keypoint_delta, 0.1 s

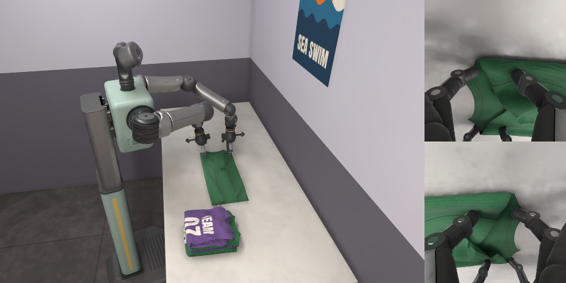R -65 1115 1602, 16 99 3, -15 -1 99, 43, tips 0 -31 145, 23 101 130, 0 29 146, -23 100 131. L 92 1116 1623, -4 100 -1, 15 0 -99, 42, tips 0 31 145, 23 -103 129, 0 -29 146, -23 -103 129. Base. Camera 1939, -1 54 84, 100 1 0

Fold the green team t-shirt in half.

R501503499500500496499500505t500501499i500502499m500500500r500504496 L500503500501500496500500505t500500500i500499499m500499500r500499499 B500500500
